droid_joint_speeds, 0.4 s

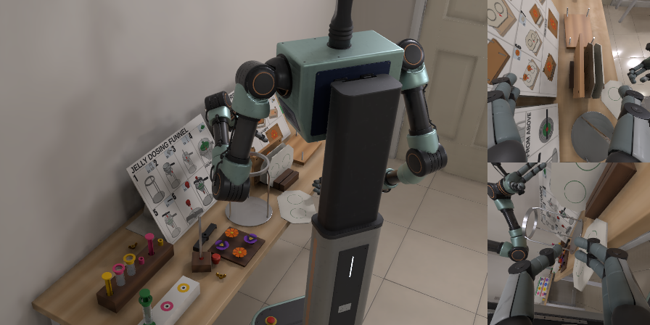R joints -33 7 81 107 -78 27, 199 -65 64, 28 96 -3, 32 -12 -94, 18, tips 0 -18 145, 12 16 146, -12 17 146. L joints -14 17 134 46 -88 54, 386 147 219, 32 -54 -78, -83 -55 5, 126, tips 0 85 140, 12 -83 141, -12 -83 141. Torso joints 837. Base. Camera -1194 752 1229, 78 -29 -56, -35 -94 1

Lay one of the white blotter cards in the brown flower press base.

[0.00, -0.03, -0.62, 0.08, -0.26, 0.07, 0.83, 0.000, 0.000, 0.000, 0.000, 0.000, 0.000, 0.000, 0.000, 0.000, 0.00, 0.00, 0.00, 0.00, 0.00, 0.00, 0.00, 0.000, 0.000, 0.000, 0.000, 0.000, 0.000, 0.000, 0.000, 0.000, 0.000, 0.000, 0.000, 0.000]
